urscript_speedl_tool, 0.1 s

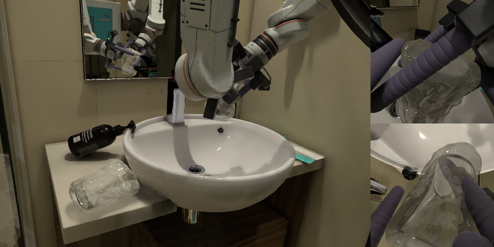R 78 142 693, -70 71 -7, 65 61 -46, 79. L 109 131 699, 29 28 91, 90 -40 -17, 102. Camera 361, 2 31 95, 100 -6 0

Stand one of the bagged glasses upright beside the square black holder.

speedl(in_tool([0.000, 0.000, 0.000, 0.00, 0.00, 0.00]), a=5) # right
rq_move(101) # right
speedl(in_tool([0.003, 0.008, -0.073, 0.00, 0.00, 0.00]), a=5) # left
rq_move(31) # left
